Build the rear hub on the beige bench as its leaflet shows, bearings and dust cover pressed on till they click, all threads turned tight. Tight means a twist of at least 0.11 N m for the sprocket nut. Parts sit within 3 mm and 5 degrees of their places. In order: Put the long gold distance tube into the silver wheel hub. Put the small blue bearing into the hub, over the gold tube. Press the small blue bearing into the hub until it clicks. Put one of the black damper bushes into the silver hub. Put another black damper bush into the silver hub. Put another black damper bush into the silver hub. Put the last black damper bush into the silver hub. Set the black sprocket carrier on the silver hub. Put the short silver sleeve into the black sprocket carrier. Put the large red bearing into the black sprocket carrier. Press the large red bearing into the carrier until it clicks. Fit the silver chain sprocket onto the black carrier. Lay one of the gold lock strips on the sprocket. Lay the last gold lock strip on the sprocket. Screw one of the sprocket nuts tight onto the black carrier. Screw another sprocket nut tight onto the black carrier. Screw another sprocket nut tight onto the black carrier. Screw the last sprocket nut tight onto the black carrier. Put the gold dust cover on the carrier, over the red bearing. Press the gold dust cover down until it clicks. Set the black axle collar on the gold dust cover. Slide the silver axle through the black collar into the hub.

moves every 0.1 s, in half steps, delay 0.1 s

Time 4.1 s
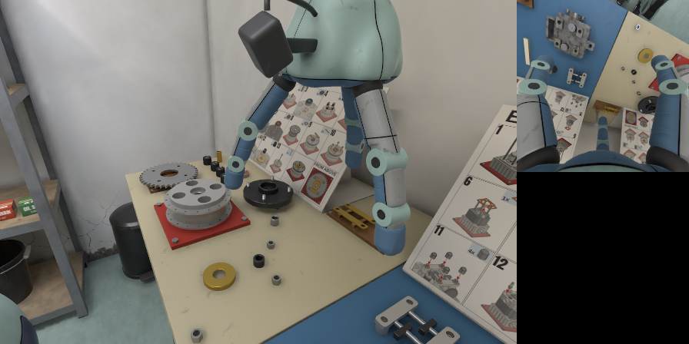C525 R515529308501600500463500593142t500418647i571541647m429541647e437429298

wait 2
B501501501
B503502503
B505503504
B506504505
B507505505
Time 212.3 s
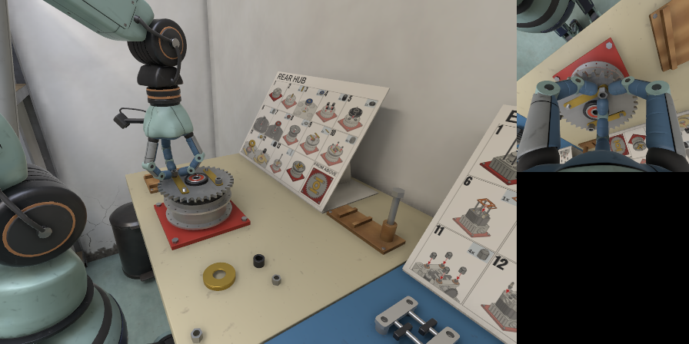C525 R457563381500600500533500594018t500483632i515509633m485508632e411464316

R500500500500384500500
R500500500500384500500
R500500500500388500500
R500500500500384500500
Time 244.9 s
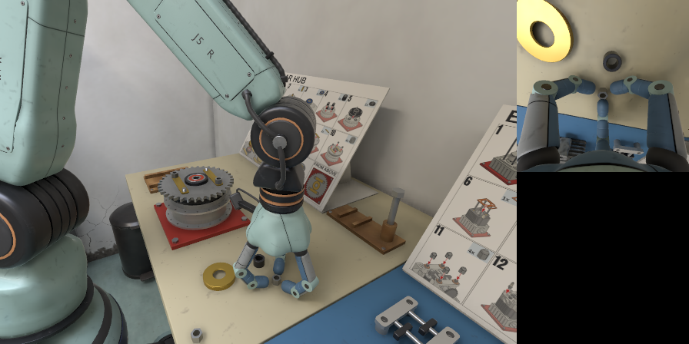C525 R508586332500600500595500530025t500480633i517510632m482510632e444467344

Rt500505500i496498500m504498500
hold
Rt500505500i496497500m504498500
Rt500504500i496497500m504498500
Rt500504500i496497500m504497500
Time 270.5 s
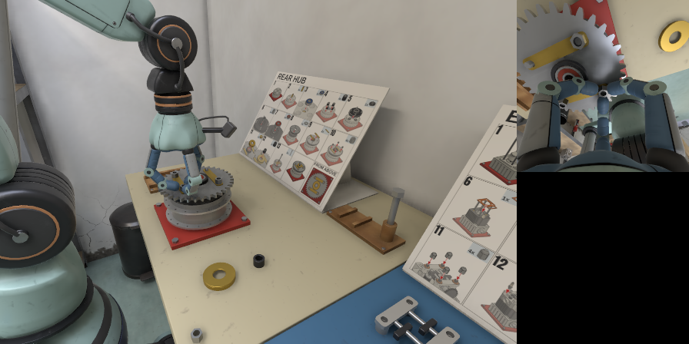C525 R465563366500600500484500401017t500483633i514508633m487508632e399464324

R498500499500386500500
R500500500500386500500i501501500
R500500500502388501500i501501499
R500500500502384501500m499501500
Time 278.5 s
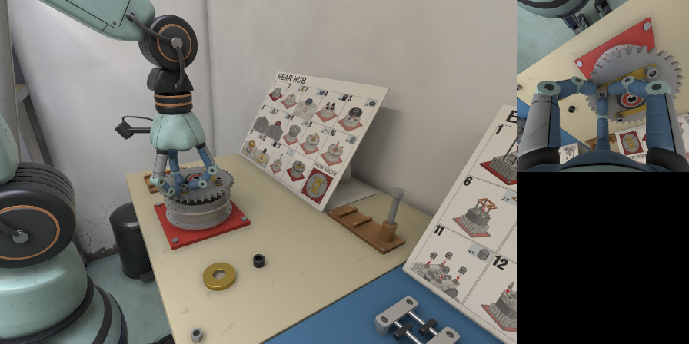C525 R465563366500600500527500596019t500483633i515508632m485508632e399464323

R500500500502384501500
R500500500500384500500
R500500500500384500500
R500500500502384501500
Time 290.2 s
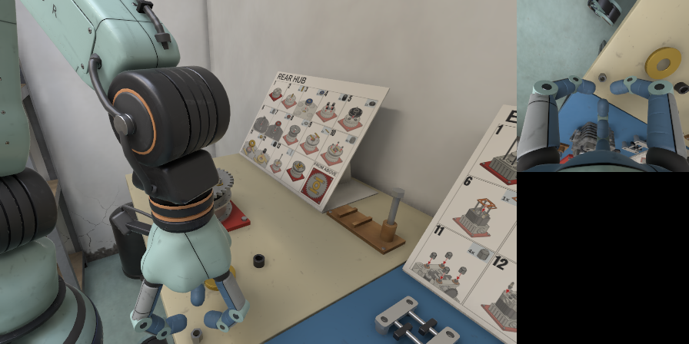C525 R482578309500600500580500560025t500480633i517510633m483510632e422464344

R498544499500506500500
R500536500
R500522500
R499510502
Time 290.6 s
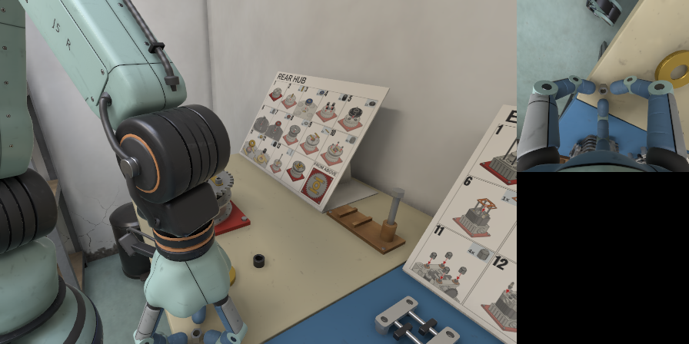C525 R482585309500600500582500557025t500480633i517510633m483510632e427465342

R500502500501500498500
hold
hold
Rt500506500i496497500m504497500
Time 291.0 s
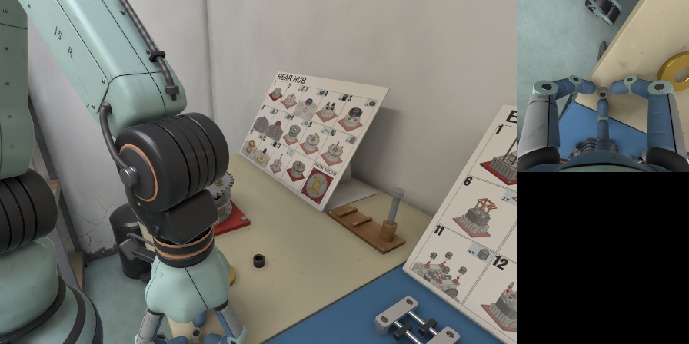C525 R482586309500600500582499557024t500480633i517510633m483510632e427465342

hold
Ri496498500m504497500
Rt500504500i495498500m504498500
Rt500504500i496498500m504498500
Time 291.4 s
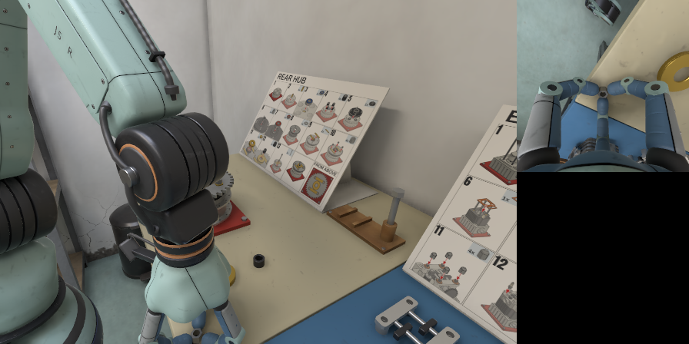C525 R482586309500600500582499557014t500485633i513508633m487508632e427465342

Rt500504500i496497500m504498500
Rt500500499i499499499m501499499
R500502500t500502498i496498497m504498497
Rt500503496i494497495m505497495
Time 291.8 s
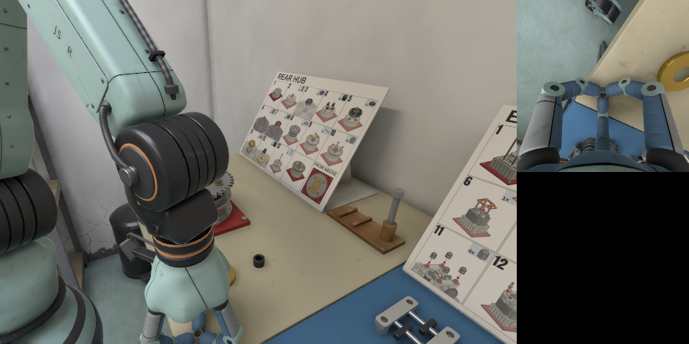C525 R482586309500600500582499557010t500487633i511507633m488506633e427465342

Rt500504497m505497496
Ri495497497
hold
R500502500
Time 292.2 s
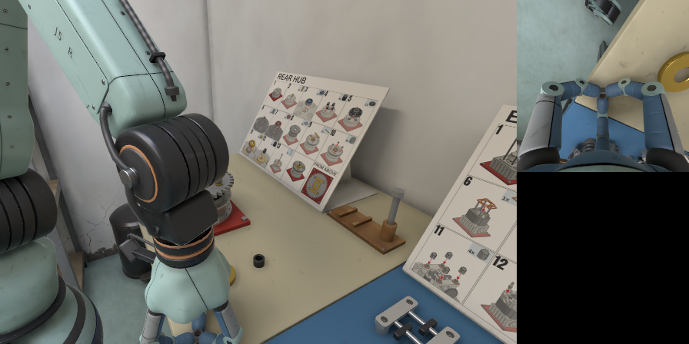C525 R482586309500600500582499557009t500488632i511506632m489506632e427465342

hold
R500502500
hold
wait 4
R500488500
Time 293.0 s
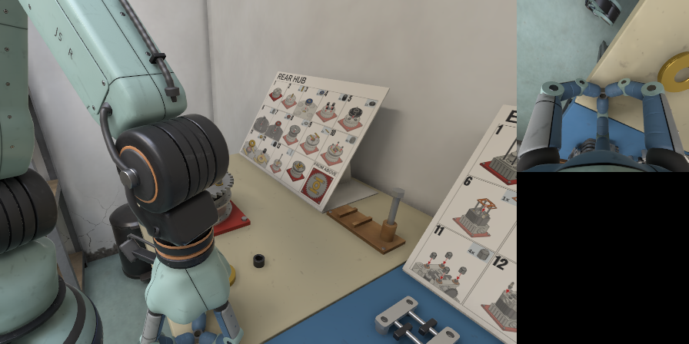C525 R482586309500600500582499557009t500488632i511506632m489506632e427465342

R503474505500496500500
R517462526500478500500
R533456550500458500500
R544456568500436500500
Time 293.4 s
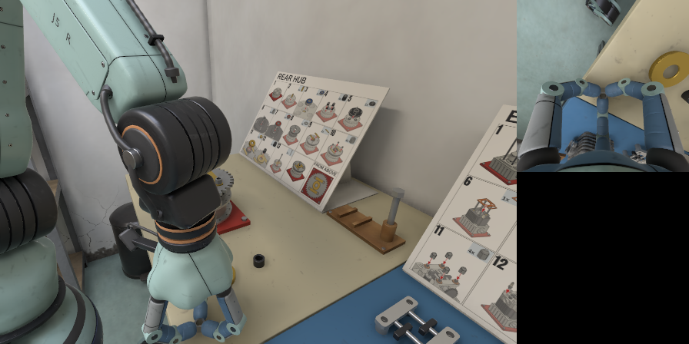C525 R484580312500600500575500566009t500488632i511506632m489506632e423464344

R550462580500418500500
R547468583502410501500
R542470586503404500500
R533474584503404500500
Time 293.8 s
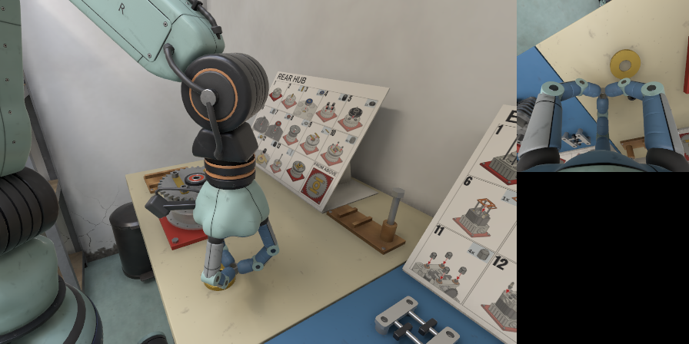C525 R494572329500600499523501597009t500488632i511506632m489506632e422464344

R526474586503404500500
R517474587503404500500
R505474586503406500500
R490474584503406500500
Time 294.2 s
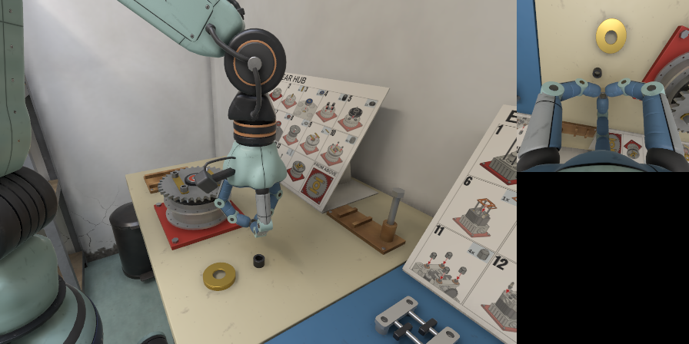C525 R499566348500600500452500588009t500488632i511506632m489506632e422464344

R477474581503406500500
R467476580503406500500
R456476578503406500500
R446476578503406500500
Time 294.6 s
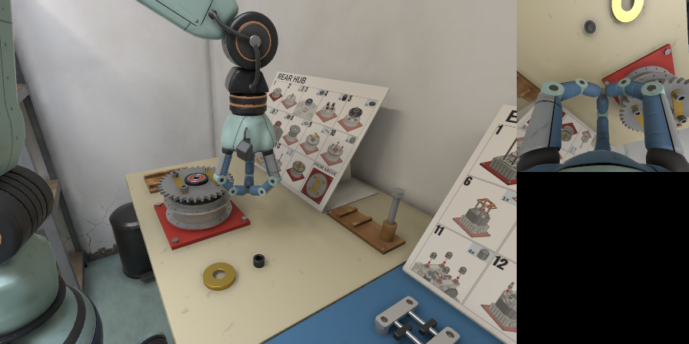C525 R494561366500600500406500535009t500488632i511506632m489506632e417463343

R437480575502408501500
R433486571502414501500
R432492566502424501500
R441502552502448501500
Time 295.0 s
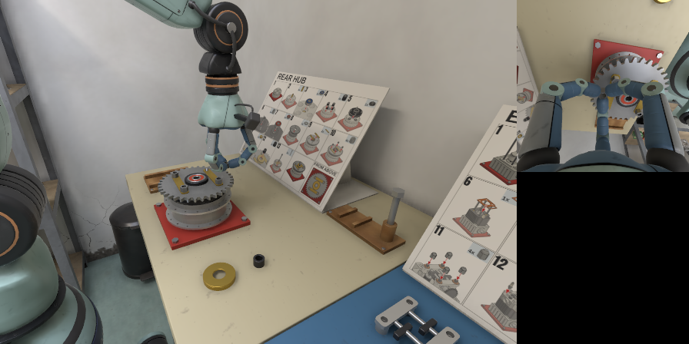C525 R480557382501600499405501470009t500488632i511506632m489506632e412462338

R456512539502472501500
R475518523503488503500t500502499i495497496m504498498
R488516511
R496510505
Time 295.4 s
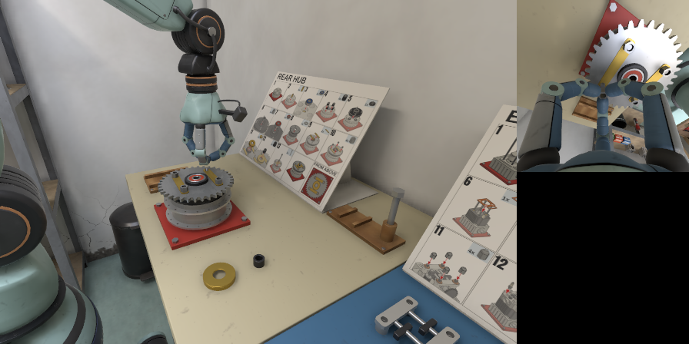C525 R472559390500600500413500451009t500488632i511506632m489506632e413462337

R499504502
hold
hold
hold
R500502500500498500500
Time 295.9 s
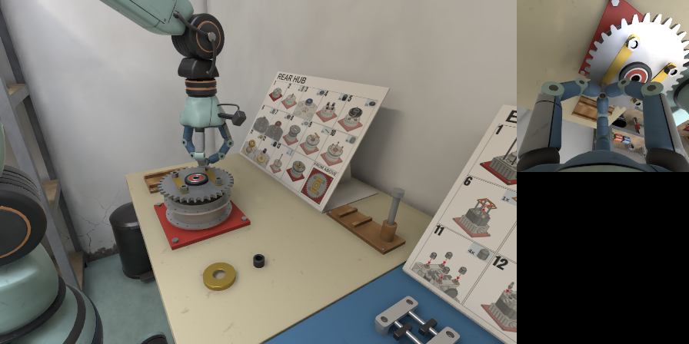C525 R472560390500600501412500452009t500488632i510506632m489506632e413462337

R500504497500496500500
R500508497500496500500
R498510499
R500510500500498500500
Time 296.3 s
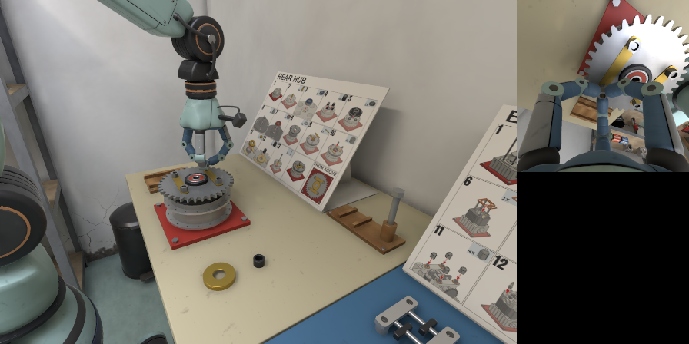C525 R472562389500600501414500450009t500487632i510506632m489506632e413462337

R500508500
R500506500
R500506500
R500498500
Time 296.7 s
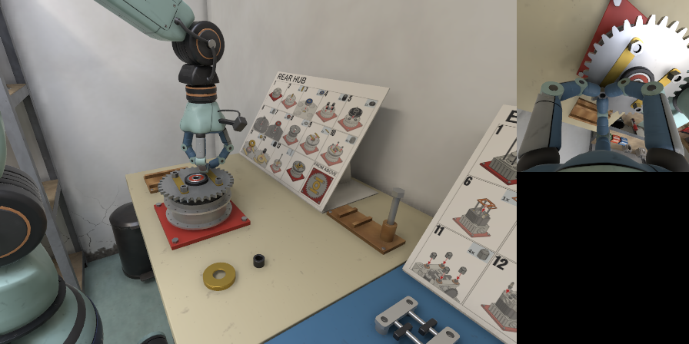C525 R472563389500600501414500449009t500487632i511506632m489506632e414463338

hold
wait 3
Rt500504498i496497497
R500500500500506500500
R500500500498526499500
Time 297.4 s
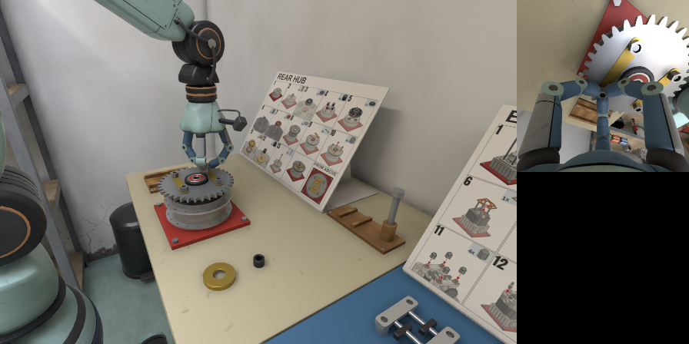C525 R472563389500600501414500449009t500487632i511506632m489506632e414463338

R500500500498550499500
R499500502500580500500
R500500500500602500500
R500500500500610500500t500503498m504496497
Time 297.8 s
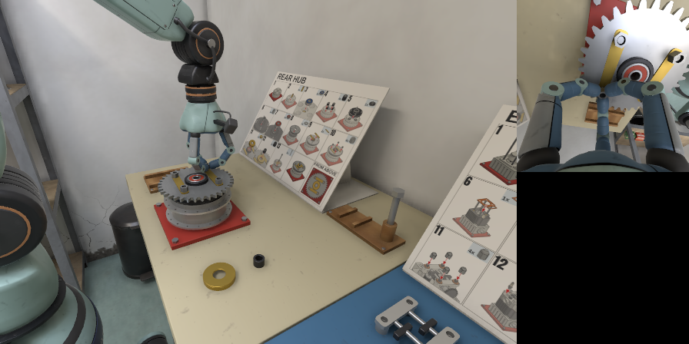C525 R472563390500600500400500493009t500488632i511505632m489506632e414463337

R500500500500612500500
R500500500499612502500
R500500500499612502500
R500500500500614500500
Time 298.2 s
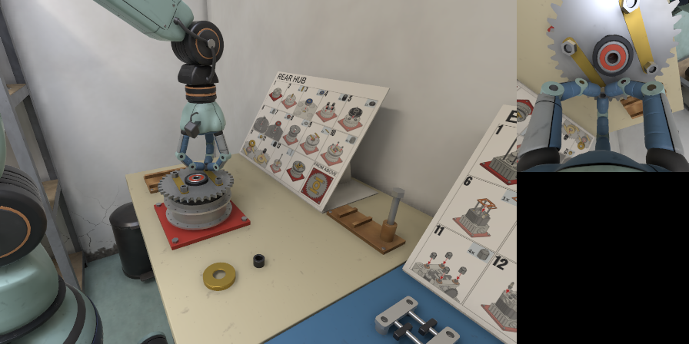C525 R472563390500600500428500569009t500487632i511505632m489506632e414463338

R500500500500614500500
R500500500500614500500i495499498
R500500500500610500500
R500500500500610500500
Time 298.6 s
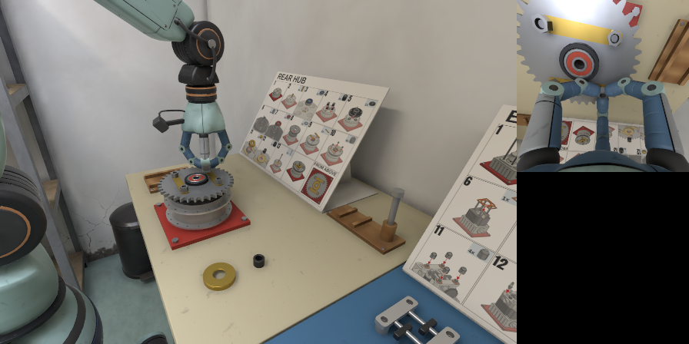C525 R472563390500600500504500600009t500487632i511506632m489506632e414463337

R500500500499612502500
R500500500499614502500
R500500500500614500500
R500500500500612500500
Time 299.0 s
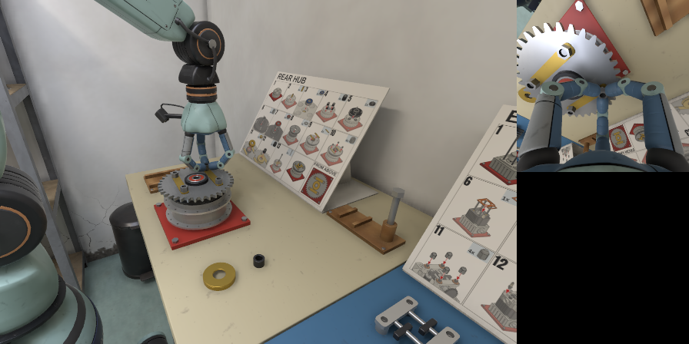C525 R472563390500600500577500564009t500487632i511506632m489506632e414463338

R500500500500612500500
R500500500500612500500
R498500499500612500500
R500500500500612500500
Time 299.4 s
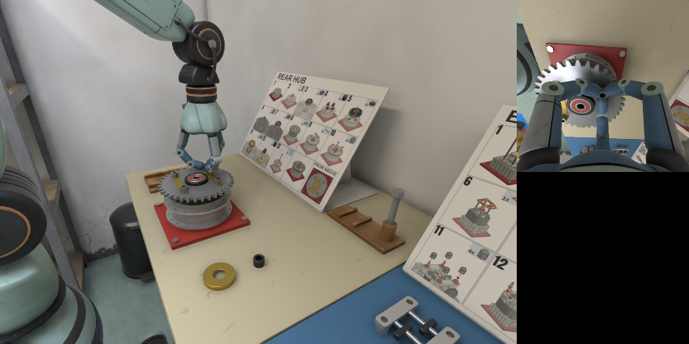C525 R472563390500600501599500485009t500487632i511506632m489506632e414463338

R500500500498610499500
R500500500498612499500
R500500500500612500500
R500500500500612500500
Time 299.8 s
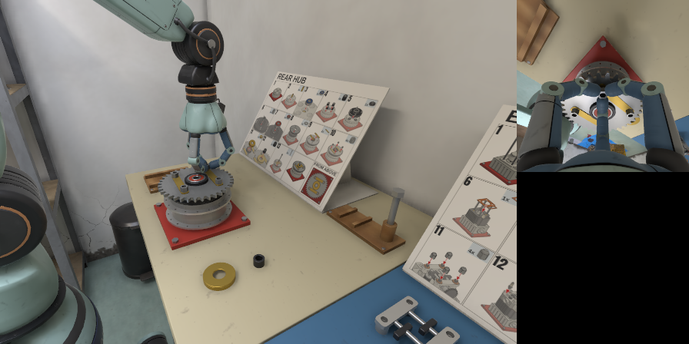C525 R472563389500600500555500417009t500487632i511506632m489506632e414463338

R500500500500614500500
R500500500500610500500
R500500500500606500500
R500500500500590500500
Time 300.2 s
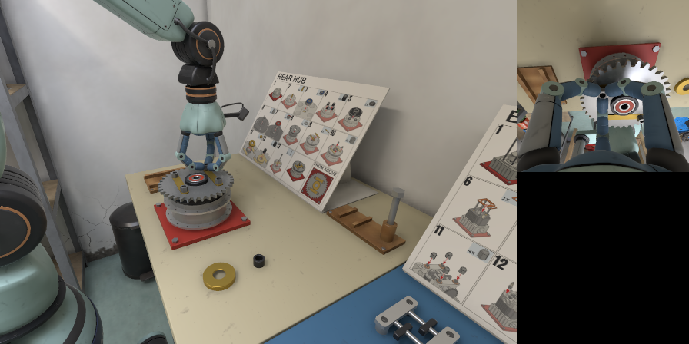C525 R472563389500600501484501401009t500487632i511506632m489506632e414463338

R500498500500568500500
R500496500500536500500
R500494500
R500496500500502500500
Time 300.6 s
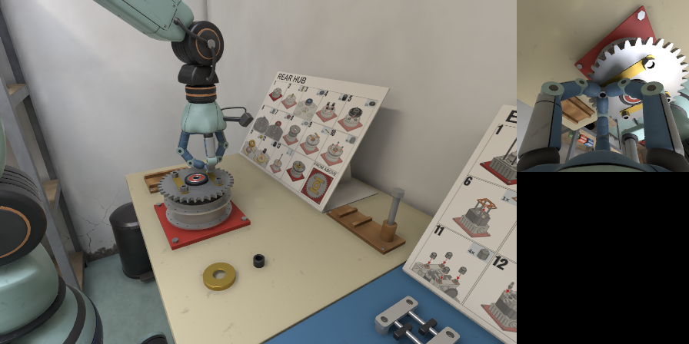C525 R472563389500600501438501422009t500487632i511506632m489506632e414463337

hold
Ri495497497
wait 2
R500496500500492500500t500502498i497498497m503498497
R500496500500482500500t500501499i499500499m501499499
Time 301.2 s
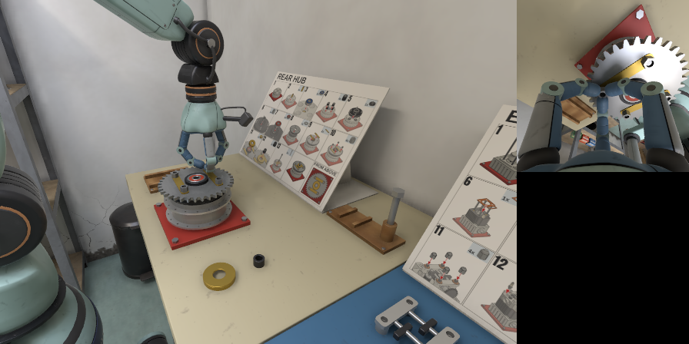C525 R472562389500600501439501420009t500487632i511506633m489506632e414463337

R500498500500464500500t500499500i501501500m499501500
R500498500500442500500t500497500i503502500m497502500
R500500500500414500500t500496500i503502500m497502500
R500500500500396500500i503501500
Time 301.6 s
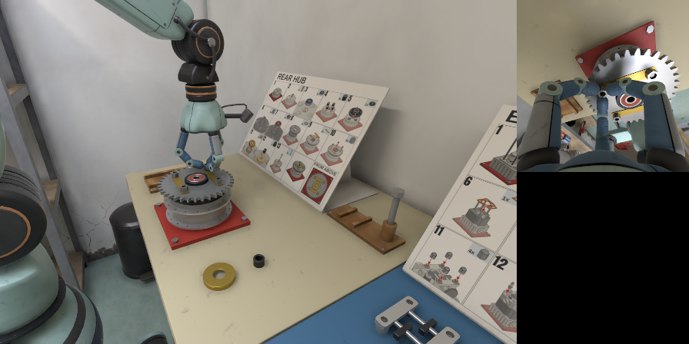C525 R472562389500600500478501402015t500484633i513508633m486507632e414462337

R500500500500388500500
R500500500500388500500
R500502500500386500500m500501500
R500502500500386500500
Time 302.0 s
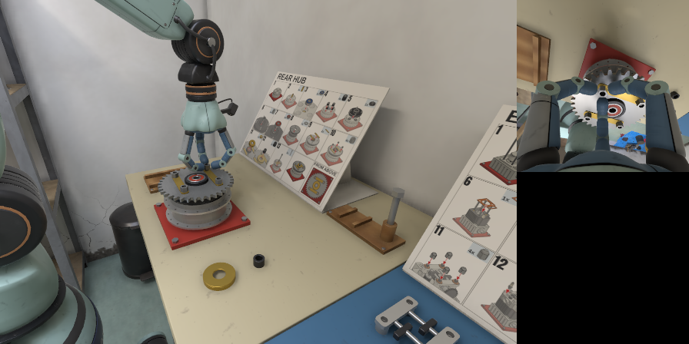C525 R472562389500600500559500419018t500483633i515508633m485508633e414463337

R500500500502386501500
R500500500502384501500
R500500500500384500500
R500500500500384500500
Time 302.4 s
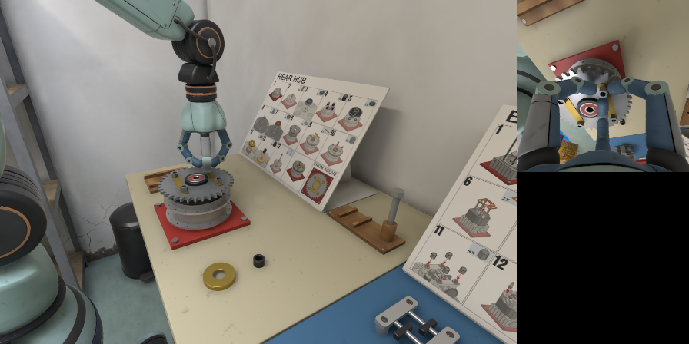C525 R472562389500600500600500492019t500483633i515508633m485509633e414463337

R500500500500386500500
R500502500500386500500
R500502500500386500500
R500500500500384500500
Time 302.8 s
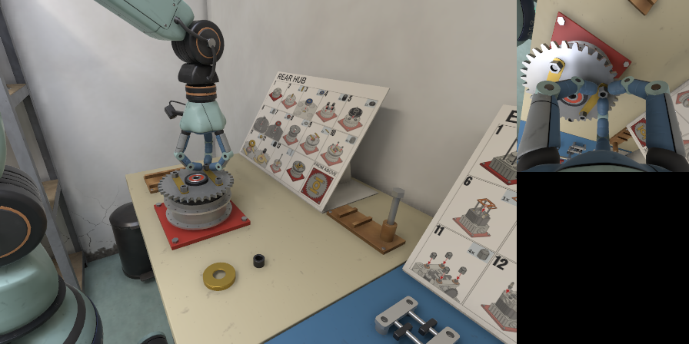C525 R472563389500600500572500570019t500483633i515508633m485509633e414463338

R500500500500384500500
R500500500500386500500
R500500500502386501500
R500500500502386501500
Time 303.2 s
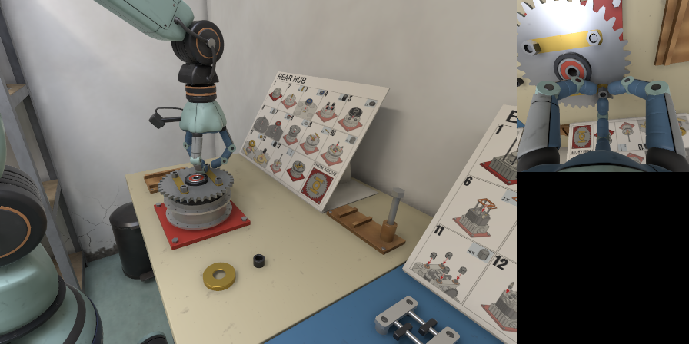C525 R472562389500600500493500600019t500483633i515508633m485509633e414463338

R500502500500386500500
R500502500500388500500
R500500500500384500500
R500500500501388498500
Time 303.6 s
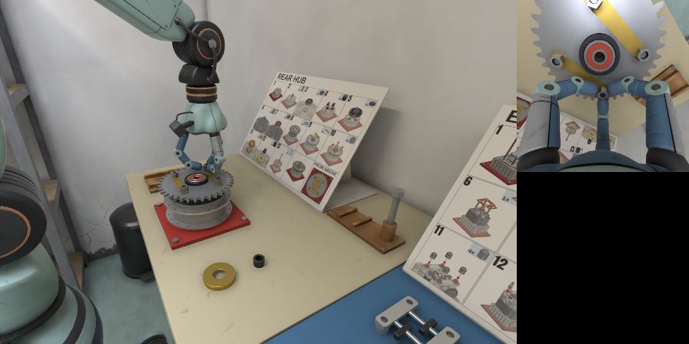C525 R472563389500600500420500560019t500483633i515508633m485509633e414463338

R500500500501406498500
R500500500500430500500
R500500500500462500500
R500500500500488500500
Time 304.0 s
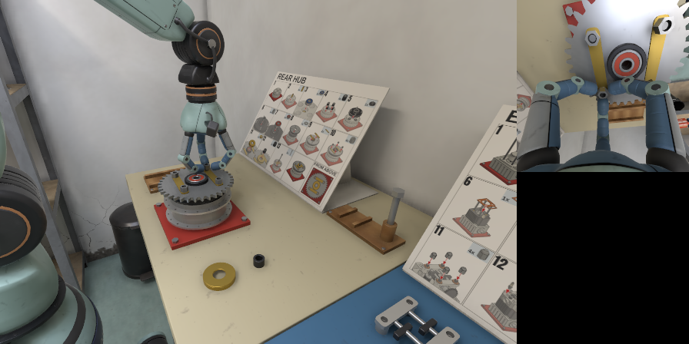C525 R472563390500600500401500511019t500483633i515508633m485509633e414463338

R500500500500498500500
hold
Rt500505500i495498500m504497500
R500500500500504500500
R498500499500510500500t500505500i495497500m504497500
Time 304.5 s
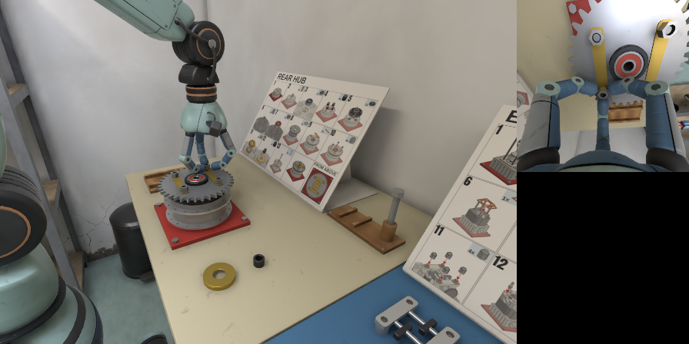C525 R472563390500600500401500510014t500485633i513507633m487508633e414463338

R500500500500518500500t500504500i497498499m505498500
R500500500500528500500t500501499i497499498m503499498
R500500500500548500500t500503497i495497496m505497496
R500500500500570500500t500504495i492496493m507495493
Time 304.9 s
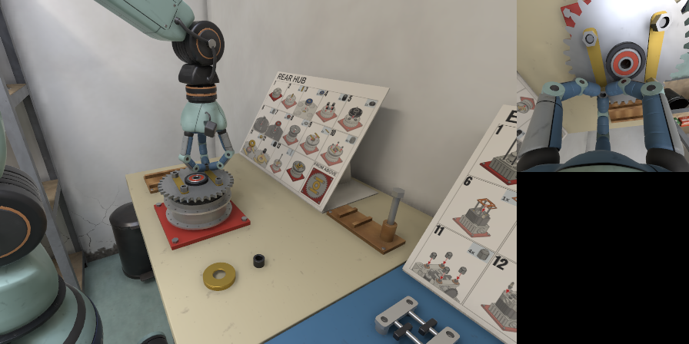C525 R472563390500600500404500527010t500487633i511506633m489507633e414463338

R500500500500592500500t500505496i492496494m506495494
R500500500500604500500t500504497m506496495
R500498500500608500500
R500498500499610502500
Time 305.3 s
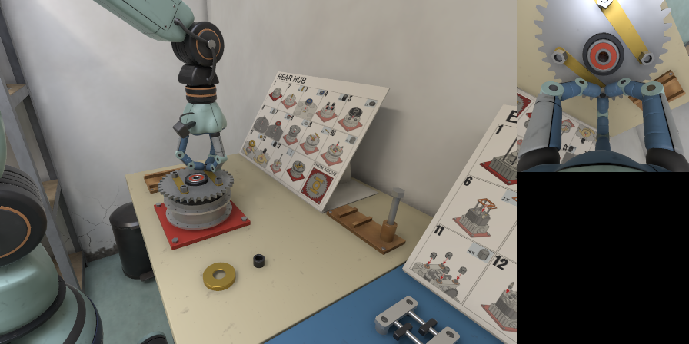C525 R472563390500600501444500583009t500488632i511506632m490506632e414463338

R500498500499614502500
R500498500500610500500
R498498499500612500500
R500498500500610500500
